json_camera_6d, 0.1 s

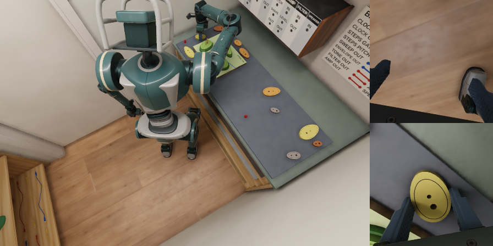R 113 -605 1269, 9 38 92, 17 -92 36, 49. L -419 -61 1618, 8 37 92, 99 5 -11, 110. Base. Camera 1773, -8 -38 -92
{"right": {"position": [0.113, -0.605, 1.269], "rotation": [-0.981, -0.127, 0.146, 0.173, -0.916, 0.363], "gripper": 0.049}, "left": {"position": [-0.419, -0.061, 1.618], "rotation": [0.090, -0.926, 0.368, 0.993, 0.055, -0.106], "gripper": 0.110}, "base": [0.000, 0.000, 0.000]}

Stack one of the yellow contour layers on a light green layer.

{"right": {"position": [0.113, -0.606, 1.266], "rotation": [-0.981, -0.128, 0.146, 0.173, -0.916, 0.363], "gripper": 0.037}, "left": {"position": [-0.419, -0.061, 1.618], "rotation": [0.090, -0.926, 0.368, 0.993, 0.055, -0.106], "gripper": 0.110}, "base": [0.000, 0.000, 0.000]}
